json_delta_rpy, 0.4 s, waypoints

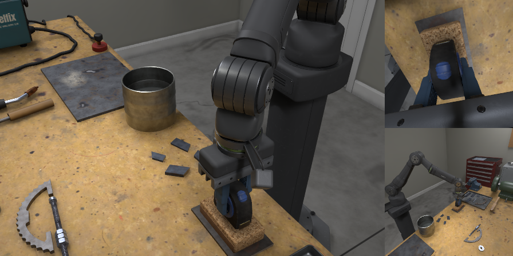R 375 -540 65, 0 0 -100, -2 -100 0, 32. Camera 744 -846 561, -69 42 -59, 52 85 0

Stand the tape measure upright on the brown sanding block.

{"arm": {"position": {"x": -0.1, "y": 0.3, "z": -0.1}, "rotation": {"roll": 0.1, "pitch": 0.2, "yaw": -0.3}, "grip": 0.60}}
